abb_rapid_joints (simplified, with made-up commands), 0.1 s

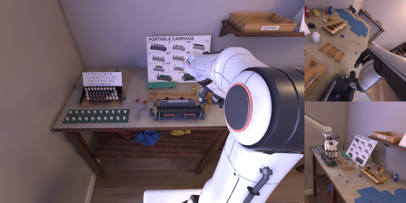R joints 4 7 111 -63 77 84, 545 -164 73, 1 0 -100, -1 -100 0, 9, tips 31 44 154, 26 85 157, 9 64 89, -14 61 80, -32 59 72. Torso joints 409. Base. Camera 24 155 628, 71 -2 -71, -2 -100 0
MoveAbsJ [3.9,7.1,111.2,-62.9,77.1,83.9], v10, fine, tool0;
g_MoveTo 9.2;
Set_thumb [31.5,43.7,154.3];
Set_index [26.2,84.8,156.8];
Set_middle [8.9,63.6,89.1];
Set_ring [-14.2,60.8,79.7];
Set_little [-31.8,59.4,72.1];
Set_torso [409.2];
Set_base [0.0,0.0,0.0];

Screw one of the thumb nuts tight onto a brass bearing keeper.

MoveAbsJ [3.6,5.1,114.2,-63.0,76.5,84.7], v150, fine, tool0;
g_MoveTo 7.2;
Set_thumb [22.5,45.7,154.3];
Set_index [26.5,84.4,156.1];
Set_middle [8.9,63.7,89.6];
Set_ring [-14.4,61.0,79.6];
Set_little [-31.3,59.4,72.1];
Set_base [-0.1,0.0,0.0];
